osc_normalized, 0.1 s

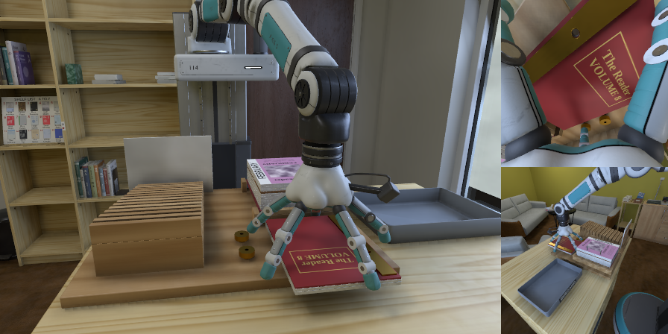R 754 170 32, 0 -1 -100, 4 -100 1, 158, tips 0 -117 127, 112 -36 129, 69 95 129, -70 95 129, -114 -37 127. Base. Camera 1215 17 303, -96 10 -26, 10 99 -1

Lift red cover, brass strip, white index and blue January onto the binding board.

[0.001, -0.001, 0.080, 0.000, 0.000, 0.000, -1.00, 0.000, 0.000, 0.000, 0.008, 0.000, -0.006, 0.000, 0.000, 0.000, 0.000, 0.000, 0.000, 0.000, 0.000, 0.000, 0.000, 0.000, 0.000]
